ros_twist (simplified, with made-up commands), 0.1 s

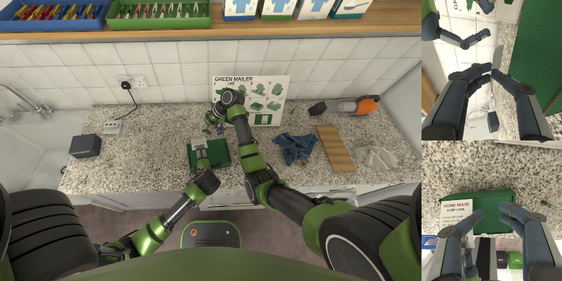R 570 -17 166, 1 0 -100, 19 -98 0, 26, tips 0 -22 146, 12 21 147, -12 21 146. L 474 49 163, 95 18 -26, -26 -5 -96, 0, tips 0 6 145, 12 -6 146, -12 -7 146. Base. Head 0 60. Camera 100 1 895, 50 0 -87, 0 -100 0

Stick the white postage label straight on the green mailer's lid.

right_twist: {linear: {x: -0.004, y: 0.001, z: 0.001}, angular: {x: 0.00, y: 0.00, z: 0.00}}
right_gripper: {position: 0.026}
right_thumb: {thumb_x: 0.000, thumb_y: 0.000, thumb_z: 0.000}
right_index: {index_x: 0.000, index_y: 0.000, index_z: 0.000}
right_middle: {middle_x: 0.000, middle_y: 0.000, middle_z: 0.000}
left_twist: {linear: {x: -0.004, y: -0.131, z: -0.057}, angular: {x: 0.01, y: -0.01, z: -0.02}}
left_gripper: {position: 0.000}
left_thumb: {thumb_x: 0.000, thumb_y: 0.000, thumb_z: 0.000}
left_index: {index_x: 0.000, index_y: 0.000, index_z: 0.000}
left_middle: {middle_x: 0.000, middle_y: 0.000, middle_z: 0.000}
cmd_vel: {linear: {x: 0.000, y: 0.000}, angular: {z: 0.00}}
head: {pan: 0.00, tilt: 0.00}
